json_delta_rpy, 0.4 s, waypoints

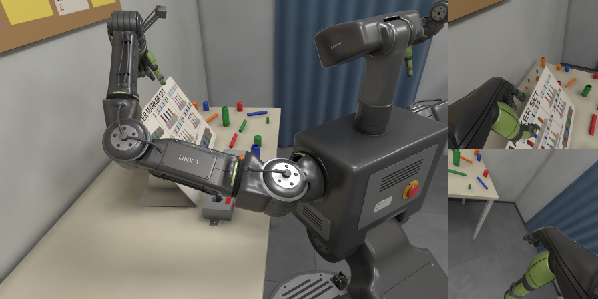R 309 -471 239, 0 0 -100, 100 0 0, 96, tips 15 -12 123, 21 106 124, 4 106 125, -13 107 122, -28 104 102. L 544 310 324, 8 -38 -92, -98 -21 1, 32, tips 15 -14 125, 15 -77 126, 6 -44 75, -10 -40 66, -22 -39 60. Base. Camera -338 499 599, 77 -34 -53, -45 -89 -8

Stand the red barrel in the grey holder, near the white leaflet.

{"right": {"position": {"x": 0.1, "y": 0.6, "z": 0.2}}, "left": {"position": {"x": 28.8, "y": 107.5, "z": -37.1}, "rotation": {"roll": -16.6, "pitch": -4.1, "yaw": 9.7}, "grip": 0.29, "thumb": {"thumb_x": -0.5, "thumb_y": -4.4, "thumb_z": -0.2}, "index": {"index_x": 0.0, "index_y": 1.7, "index_z": 0.0}, "middle": {"middle_x": 0.0, "middle_y": 0.0, "middle_z": -1.0}, "ring": {"ring_x": 1.0, "ring_y": 0.0, "ring_z": 0.0}, "little": {"little_x": 0.7, "little_y": 0.0, "little_z": -0.6}}}
